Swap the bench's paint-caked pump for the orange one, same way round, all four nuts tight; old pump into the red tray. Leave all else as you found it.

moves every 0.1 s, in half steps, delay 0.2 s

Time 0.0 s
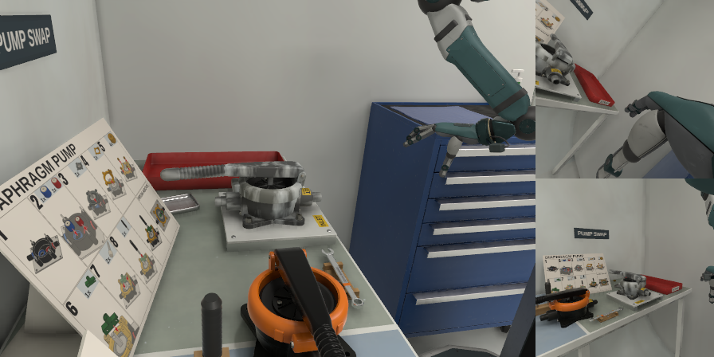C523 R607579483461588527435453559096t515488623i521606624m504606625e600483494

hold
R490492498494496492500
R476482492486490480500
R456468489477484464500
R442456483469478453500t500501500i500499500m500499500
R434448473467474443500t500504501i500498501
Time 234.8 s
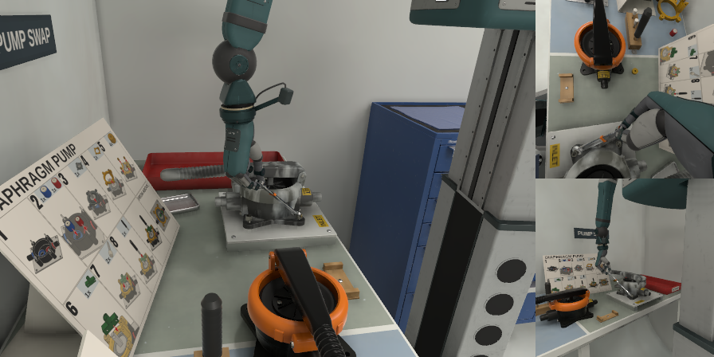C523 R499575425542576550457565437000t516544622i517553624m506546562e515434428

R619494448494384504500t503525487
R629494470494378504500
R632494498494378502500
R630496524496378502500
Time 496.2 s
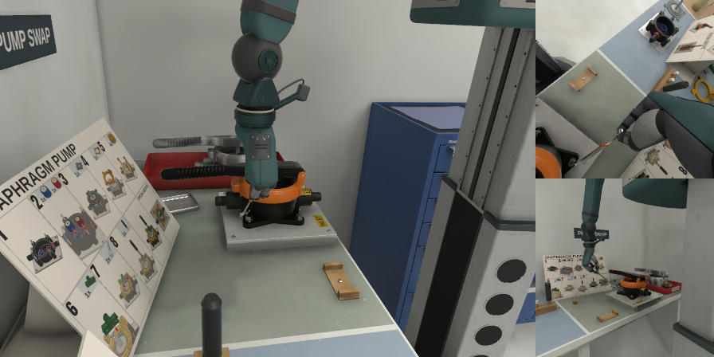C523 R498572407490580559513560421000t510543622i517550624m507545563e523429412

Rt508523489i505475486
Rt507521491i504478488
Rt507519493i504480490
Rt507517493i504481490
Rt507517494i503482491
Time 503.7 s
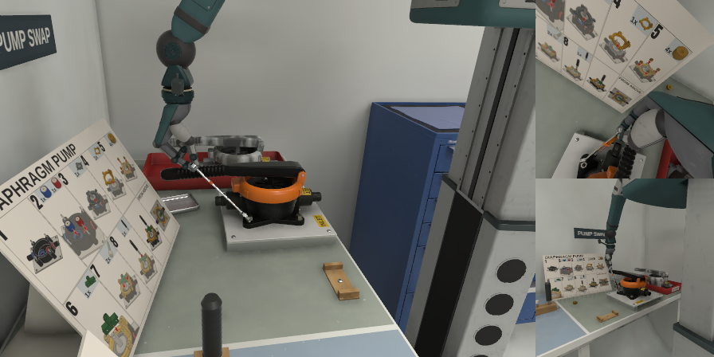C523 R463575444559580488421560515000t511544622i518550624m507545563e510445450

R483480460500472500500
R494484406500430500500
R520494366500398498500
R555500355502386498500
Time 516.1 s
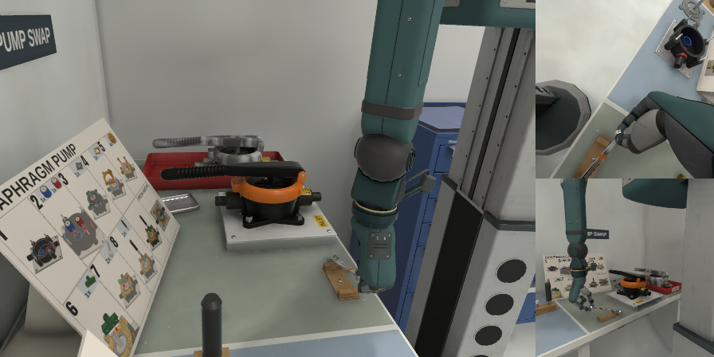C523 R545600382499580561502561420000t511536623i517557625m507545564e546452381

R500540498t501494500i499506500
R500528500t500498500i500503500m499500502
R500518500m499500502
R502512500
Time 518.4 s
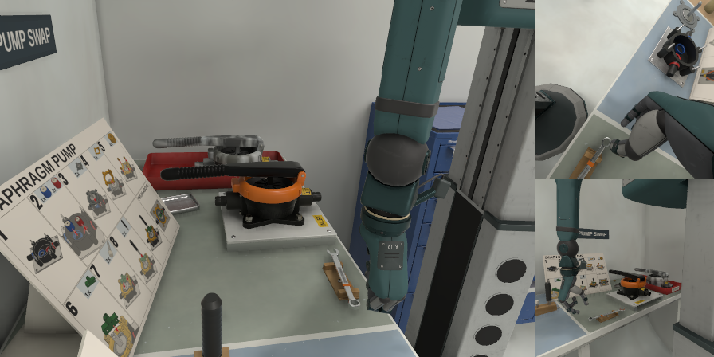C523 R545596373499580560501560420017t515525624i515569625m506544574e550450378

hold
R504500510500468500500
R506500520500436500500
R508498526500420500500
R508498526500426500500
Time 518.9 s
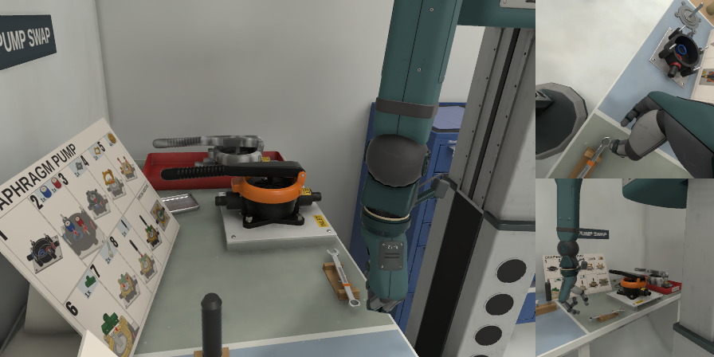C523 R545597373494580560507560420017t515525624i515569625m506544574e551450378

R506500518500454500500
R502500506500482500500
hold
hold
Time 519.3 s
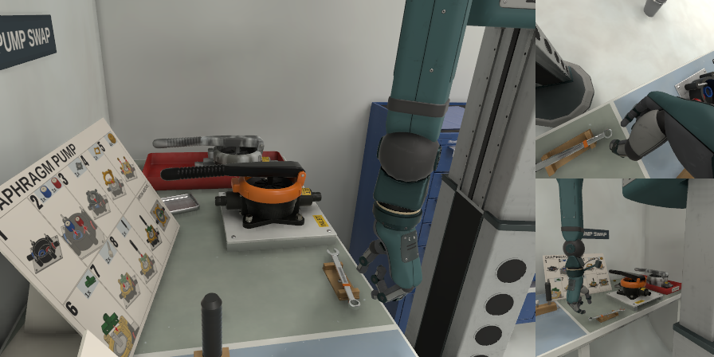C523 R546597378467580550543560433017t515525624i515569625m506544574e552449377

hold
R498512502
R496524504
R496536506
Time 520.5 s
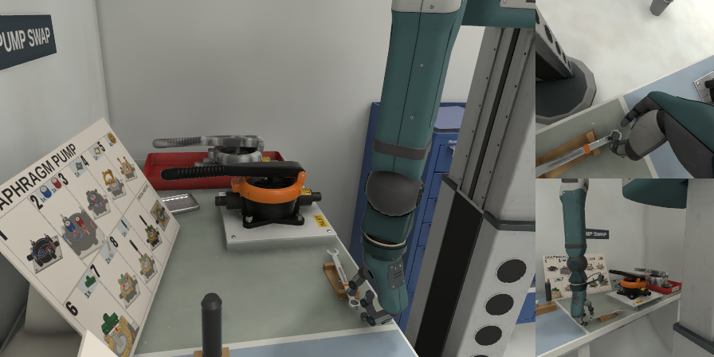C523 R544611381466580550545560434017t515525624i515569625m506544574e550464379

R488500518t500499500i500502500
R492498512t500503500i500498500m500500499
R496496504t500506499i500495499m500500497
R500488500t501509498i501492498
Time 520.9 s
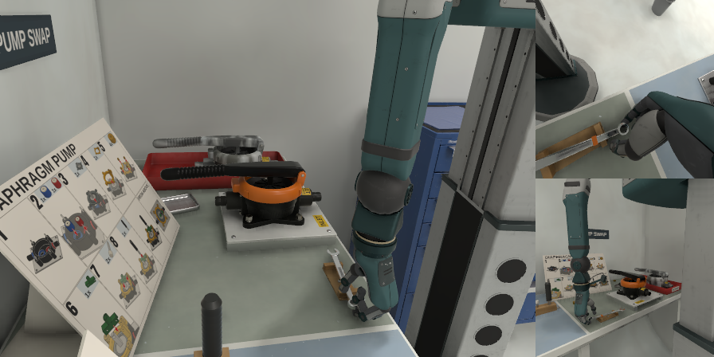C523 R541612384466580550546560434017t515525624i515569625m506544574e547465381

R502476500t500505499i500495499m500500497
R502462502t500505499i500495499m500500497
R502452506t500501500i500499500m500500497
R502442512t500504500i500496500m500500497
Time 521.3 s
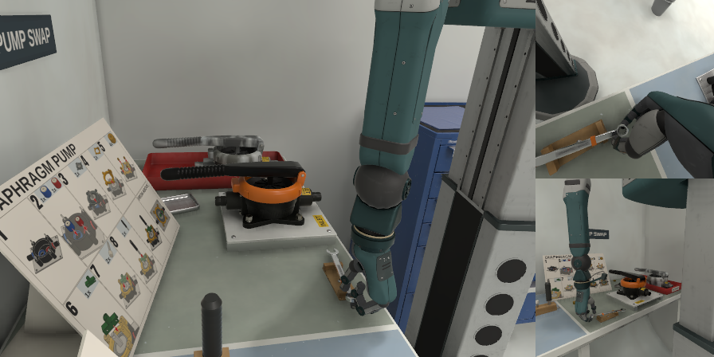C523 R541610385466580549545560434008t516531623i516564624m506544572e547462381

R502440518t500504499i501496499m500500497
R502442522t500504499i500495499m500500497
R500446526t500501500i500498500m500500497
R500454526t500503500i500497500m500500497
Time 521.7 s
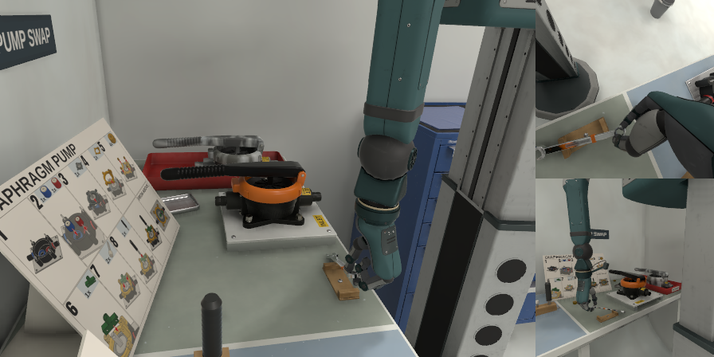C523 R541598387465580549545560434002t516535622i516560624m506544567e546451381

R500464522m500501498
R500476516t500504499i501496499m500501498
R500488510t500504499i501496499m500501499
hold
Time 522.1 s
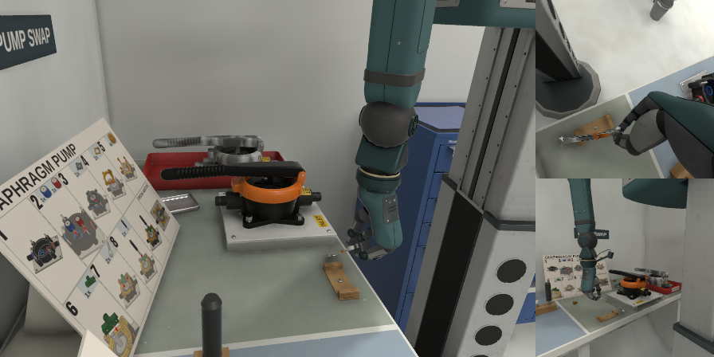C523 R542589392466580549545560434000t516538622i516557623m506544564e544441383

hold
R500500500
Ri500497500
Rt500502500
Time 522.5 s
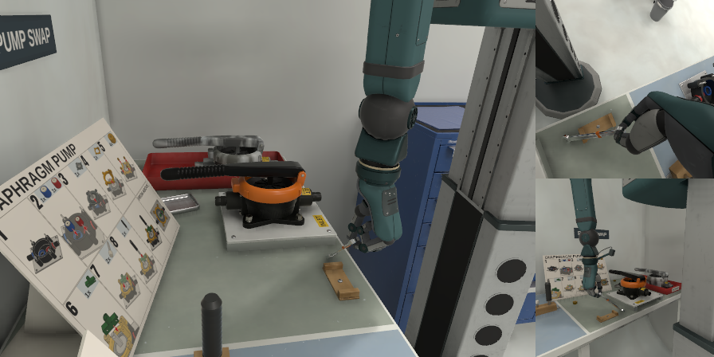C523 R542587393466580550546560434000t516540622i517555623m506545563e543439384

R500498500500504500500t500503500
R500498500500516500500i500496499
R498500500500530500500t500504499i500495498
R496500498500538500500i501495498
R496500498500538500500t501505499
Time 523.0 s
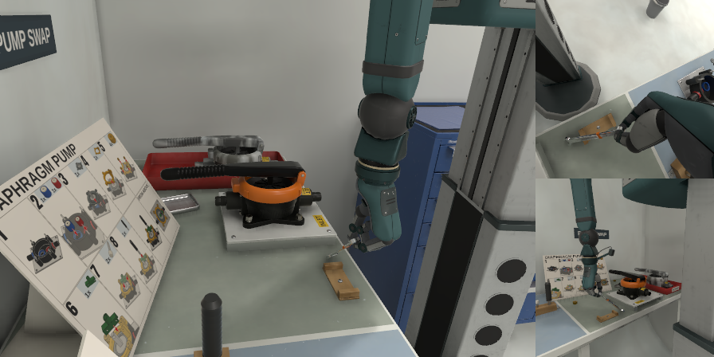C523 R542587393468580551542560432000t516541622i517555624m506545563e543439384

R496500500500538500500
R498500500500536500500
R498500500500524500500t501501500i500498500
Rt501498501i500500501m500500501
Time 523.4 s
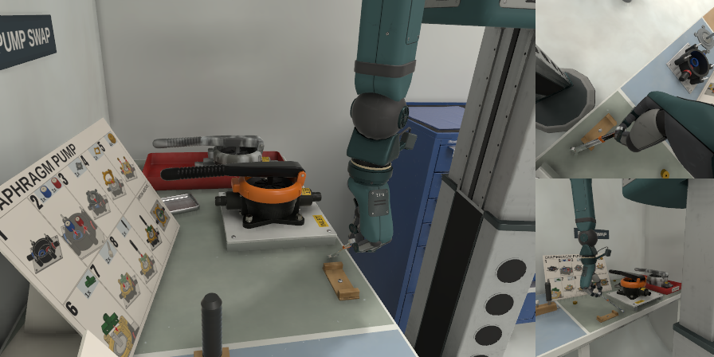C523 R542587393485580558520560423000t516541623i517554623m506545563e542439386

Rm500500502
Rt501500500i500498500m500499503
Rt501502499
Rm500500502
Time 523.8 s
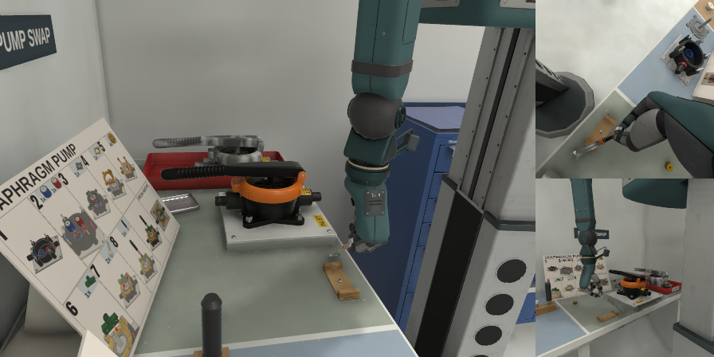C523 R542587393489580559515560422000t516540624i517555625m507545564e541439386

Rt500504499i500496499
Ri501495498m500501500
Rt501504499m500500498
Rt501505499i501495498
Rm500500498
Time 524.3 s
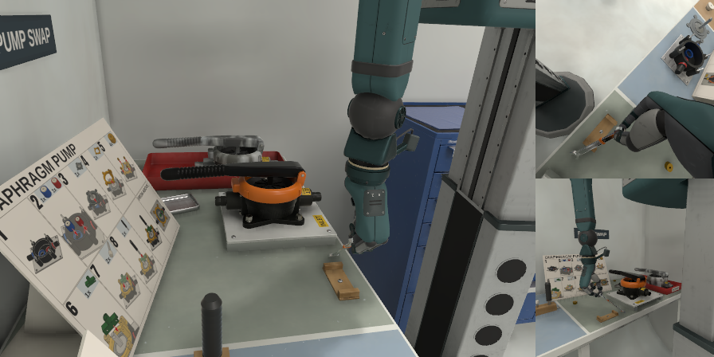C523 R542587393489580559515560422000t516540623i516554625m507544566e541440386

hold
Rm500501499
hold
hold
Rt501508497i501492497
Ri501491497m500500499
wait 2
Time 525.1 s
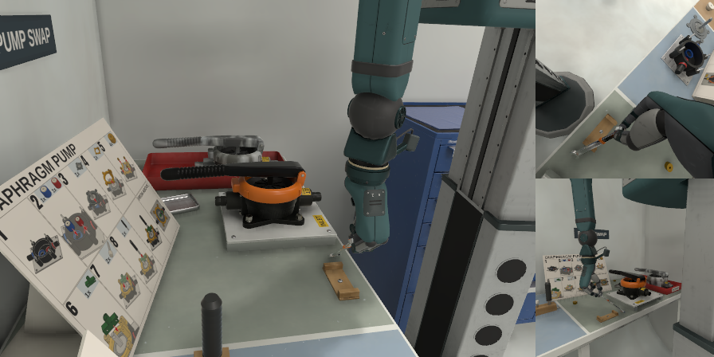C523 R542587393489580559515560422000t516542623i517554624m507545563e541439386

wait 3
Rt502511496i502489495
Ri502488495
Rt502512495
Rt502513495i502488495
Ri502487495
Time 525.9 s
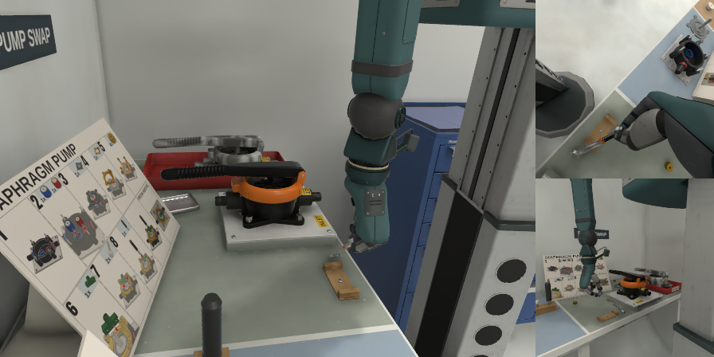C523 R542587393489580559515560422000t516542623i517553624m507545563e541439386

Rt502513495
Rt502514495i502486494
Ri503485493
Rt502515494i503484493
Rt503516493
R500496500t503517493i503483492
R500474500i503482492
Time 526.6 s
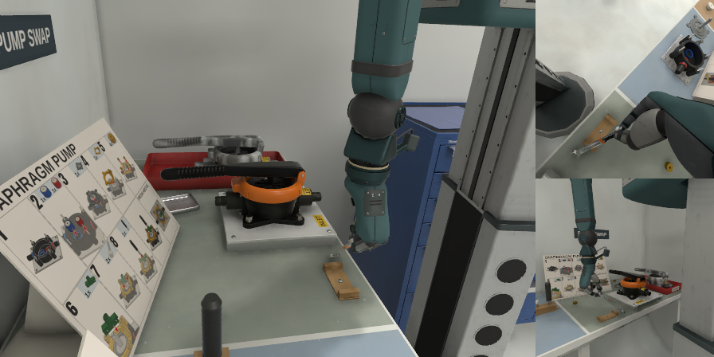C523 R542587393489580559515560422000t516543623i517553624m507545563e541439386

R498448500t503517492
R494420506498494500500t502518492i503481491
R486410510500488500500t503520490i502480489
R468430523500476500500t503523488i502477487
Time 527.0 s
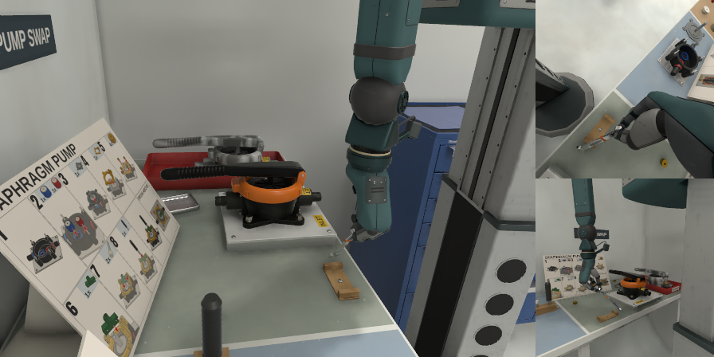C523 R541580393489580559515560422000t517543623i520552624m507545563e542434387

R453464535500464500500t504526486i504475486
R441488541502456498500t505528485i506474485
R437494545502454498500t504527486
R435496551500456500500
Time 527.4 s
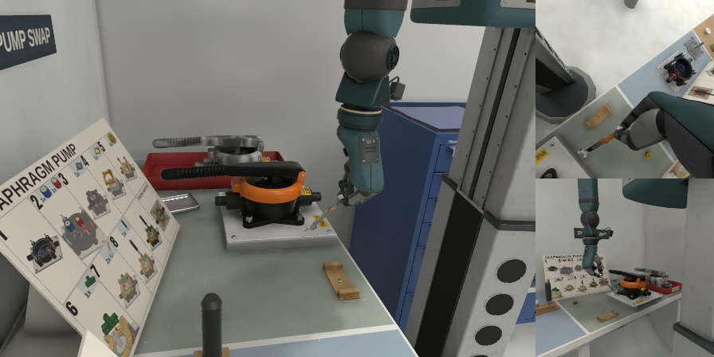C523 R535568397479580556527560424000t517543623i517552624m507545563e540421394

R439498555500456500500
R449508557500462500500
R465520555500470500500
R485524540500484500500
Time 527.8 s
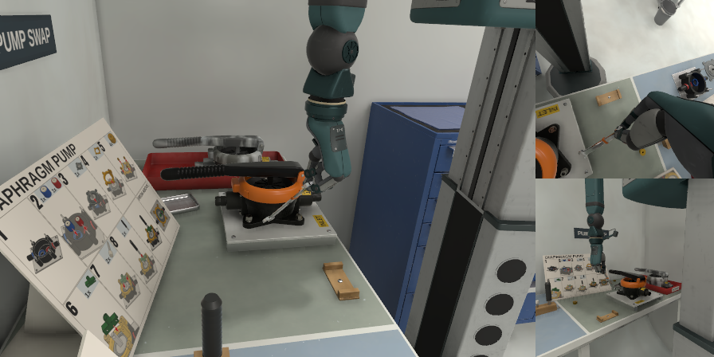C523 R520567408461580546552560439000t517543623i517552624m507545563e531420404

R498520522
R504510508
hold
hold
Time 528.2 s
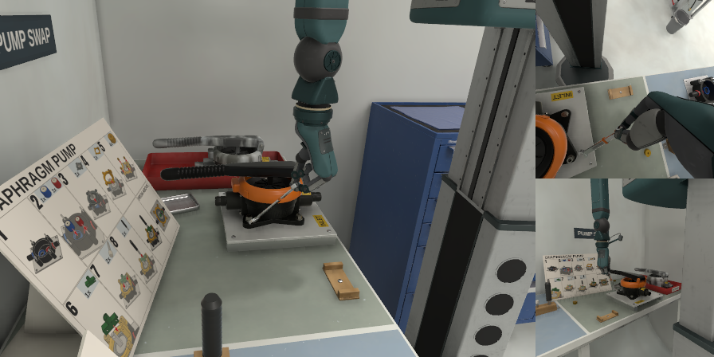C523 R517572415457580542558560445000t517543623i517552624m507545563e526424410

R500500502
hold
hold
R504492514500504500500
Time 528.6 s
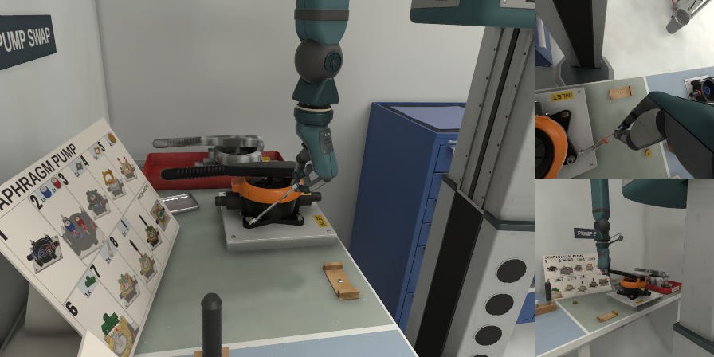C523 R517572416457580542558560445000t517543623i517552624m507545563e526425410

R502486522502510498500
R482490520506508490500
R466500513508502484500
R466508509506498486500
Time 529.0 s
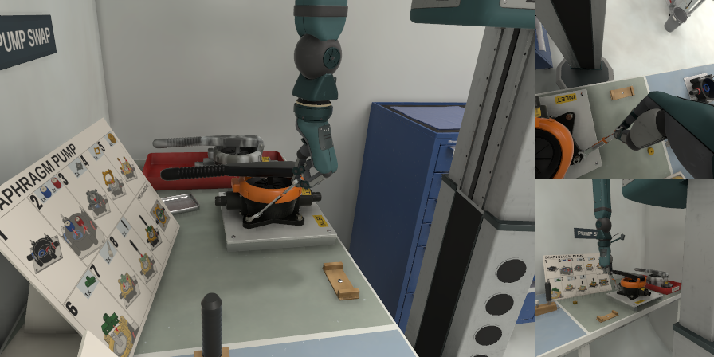C523 R517570419460580544556560443000t517543623i517552624m507545563e525423412

R480514504504500494500
R484512496502510500500
R478506484502524502500
R447510467504550504500
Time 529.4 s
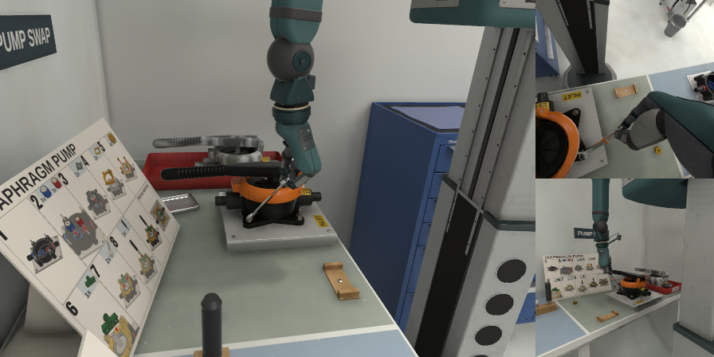C523 R512572420466581547561557445000t517543623i517552624m507545563e522426415

R411514458506576504500
R381516464508598504500
R364516488508610504500
R364514518508614506500
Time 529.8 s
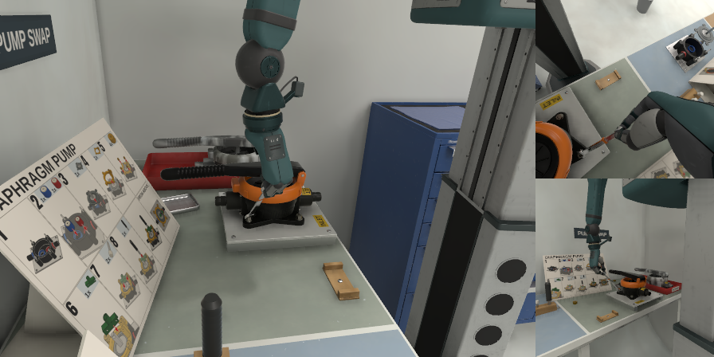C523 R502574415482579558539560430000t516544623i517552624m507545563e521431415

R373510546508616506500
R391508570508616506500
R408508594508618504500
R430506609508616504500
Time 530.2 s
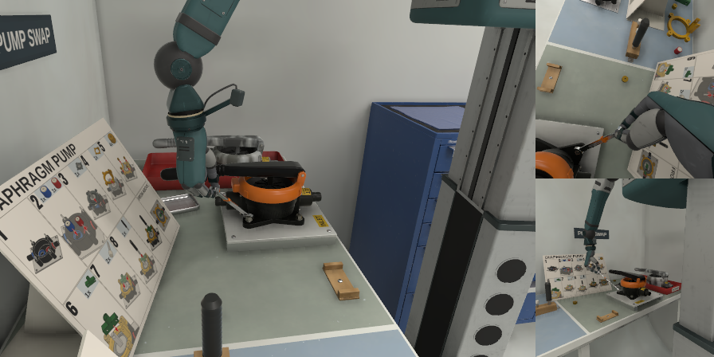C523 R477576417529575559478565427000t517544623i517552624m507545563e514446424

R454504611508608504500
R479500570504566504500
R492496518502520502500
R490486488
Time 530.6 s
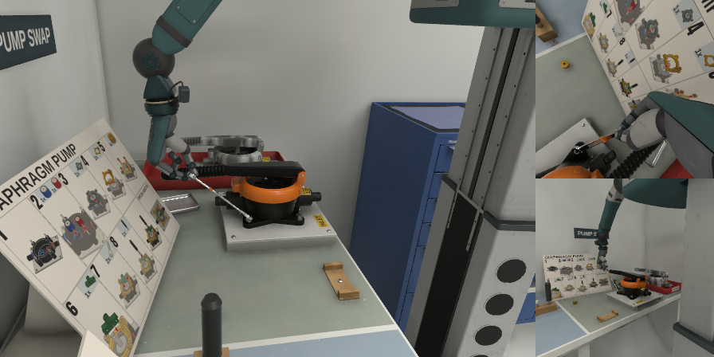C523 R463577436564573524433568470000t516544623i517552624m507545563e511456442

R490476474500488504500
R515468432496452512500
R560466389494412518500
R596476372496390514500
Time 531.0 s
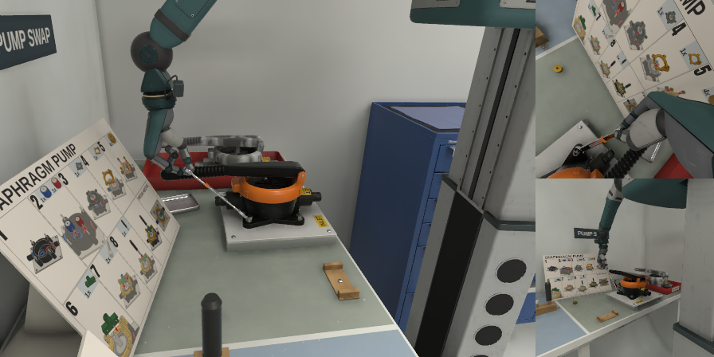C523 R461574436564574520430567476000t517543623i517552624m507545563e510455443

R612492390500388504500
R625500424502388500500
R633502456502388498500
R642500486502388498500
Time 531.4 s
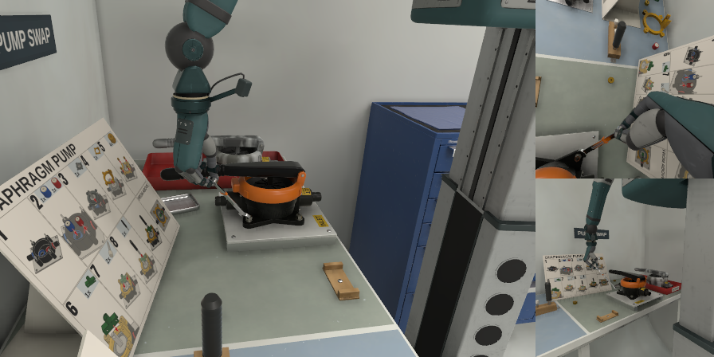C523 R480570413526580554465560428000t517543623i517552624m507545563e515437425

R644500513502388498500
R637500544502388500500
R617502564502396500500
R567500549502434498500
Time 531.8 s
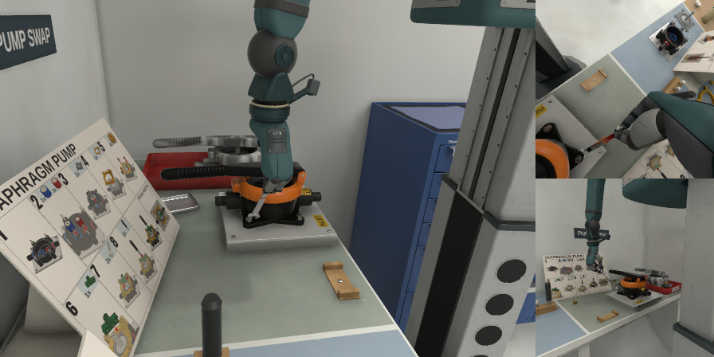C523 R507570412478580556528560425000t517543623i517552624m507545563e523426413

R524500522502474498500
R502500502
hold
hold
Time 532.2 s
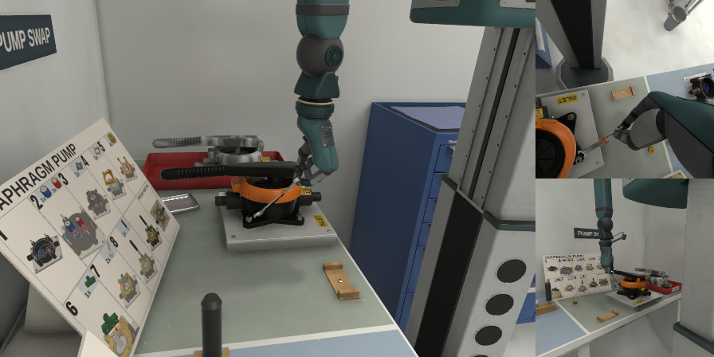C523 R518570419458580543555560442000t517543623i517552624m507545563e525423413

hold
R480502504506498490500
R460504505510496482500
R462508507508498486500
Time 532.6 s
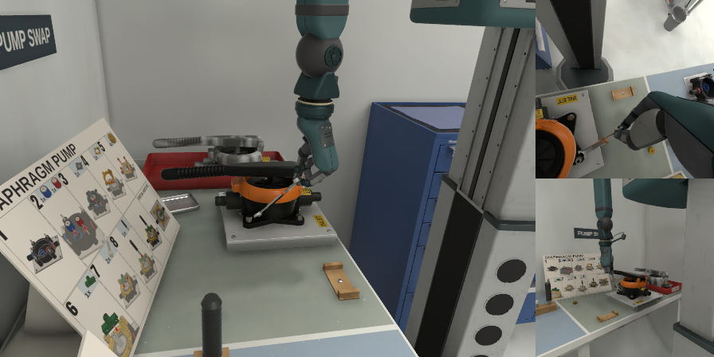C523 R518570419459580544555560442000t517543623i517552624m507545563e525423413

R478512508
R484510498502510500500
R478506486502524502500
R445510467504550502500
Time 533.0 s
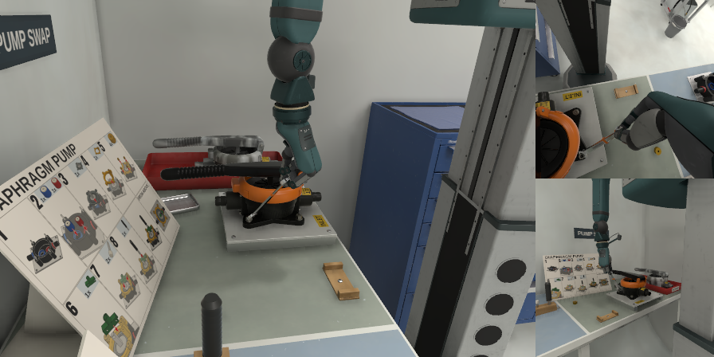C523 R512572421465581547561557445000t517543623i517552624m507545563e522426415

R411514458506576504500
R383518464508598506500
R368518488508610506500
R364516520508616506500
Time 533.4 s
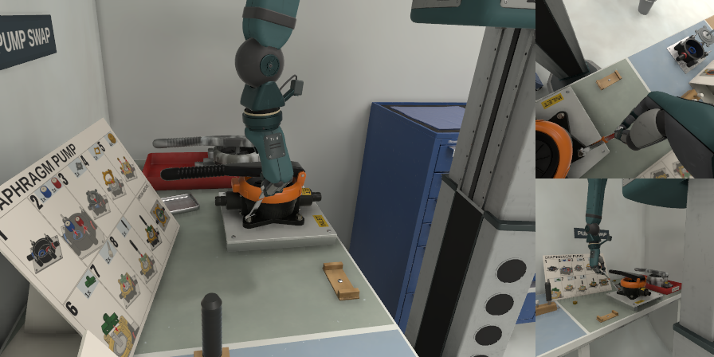C523 R502573415481579558541560431000t517543623i517552624m507545563e521430415

R375514548508616506500
R391512574508616504500
R412510594508616504500
R434508609508616504500
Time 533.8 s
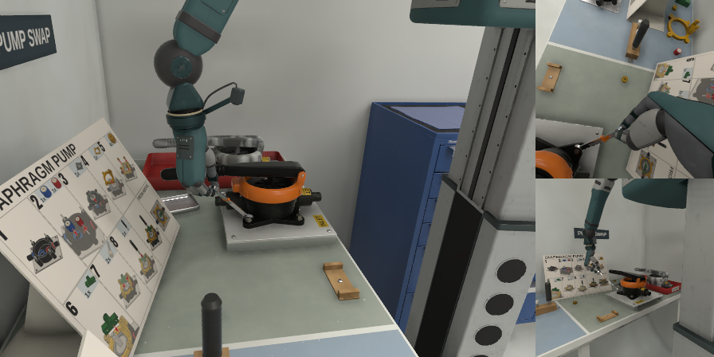C523 R474576418534575556471566430000t517543623i517552624m507545563e514446424

R460506611508608504500
R483504570504566502500
R498498518502520502500
R496490488
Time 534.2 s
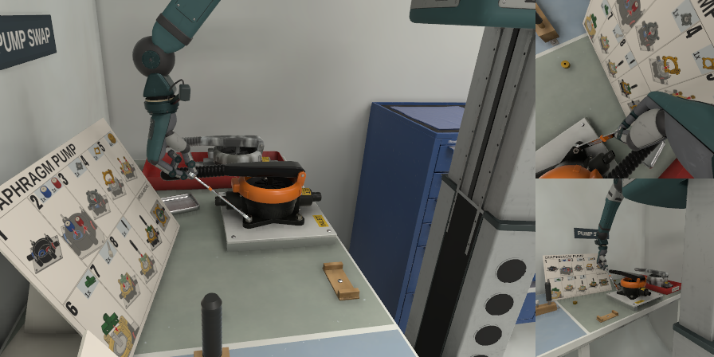C523 R463576438564574520431568474000t516543623i517552624m507545563e510455442

R492480474500490502500
R513468434496454510500
R556466389494412516500
R596476372496390514500
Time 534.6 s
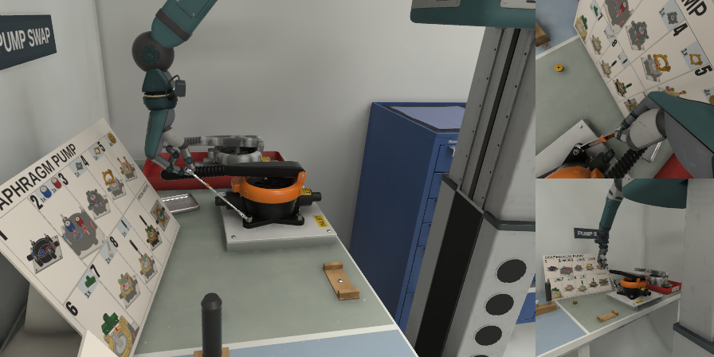C523 R462574437564574520430567475000t517543623i517552624m507545563e510454443

R616490390498386506500
R625498424500388500500
R633502456502388498500
R642502486502388498500
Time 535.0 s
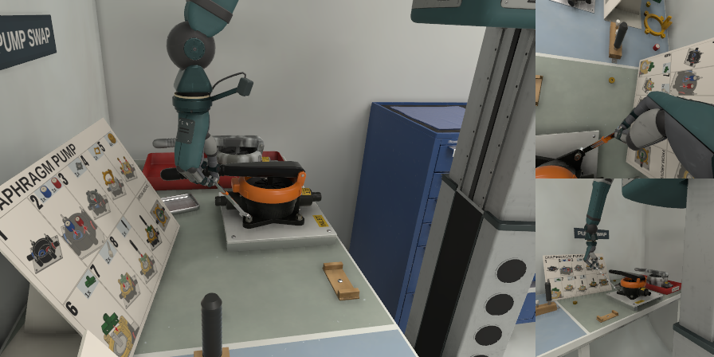C523 R480570413525580555466560427000t517543623i517552624m507545563e515436425

R642500514502388498500
R635500544502388500500
R613500564502396498500
R567500549502434498500
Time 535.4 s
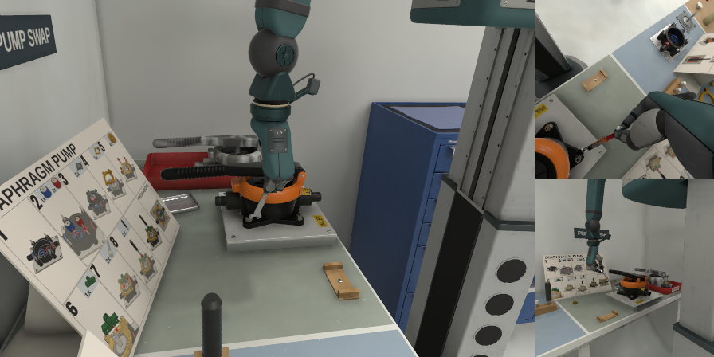C523 R507570412478580556529560426000t517543623i517552624m507545563e523426413

hold
R504502502502496500500
hold
hold
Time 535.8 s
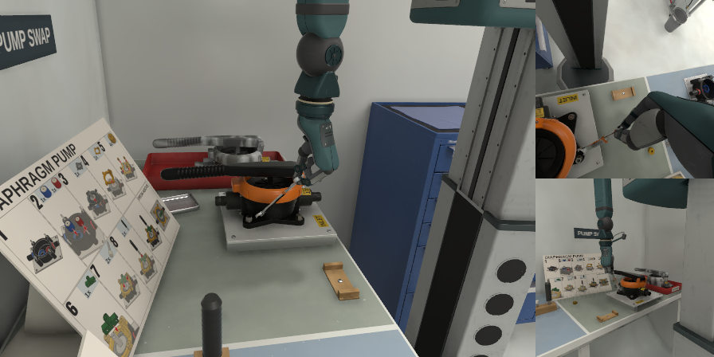C523 R518570419458580543556560443000t517543623i517552624m507545563e525423413

hold
hold
hold
R498498500500500500500
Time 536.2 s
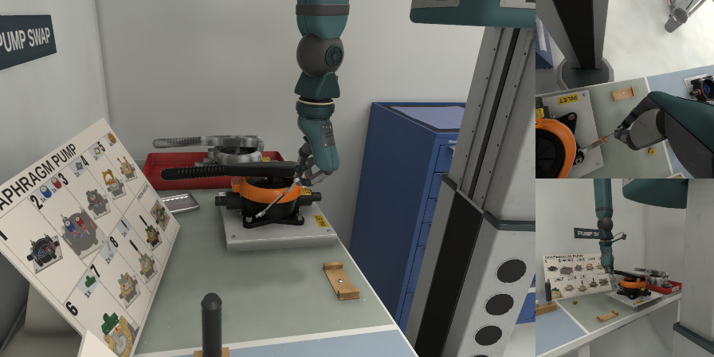C523 R518570419458580543556560443000t517543623i517552624m507545563e525423413

hold
R498498502
R478502500504498492500
R456504501508496484500
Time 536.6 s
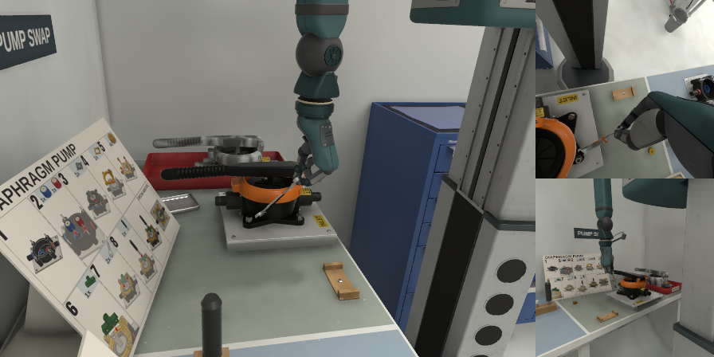C523 R518570419458580543556560443000t517543623i517552624m507545563e525423413

R456510503508496484500
R474514504
R484512498502508500500
R480508488502522502500
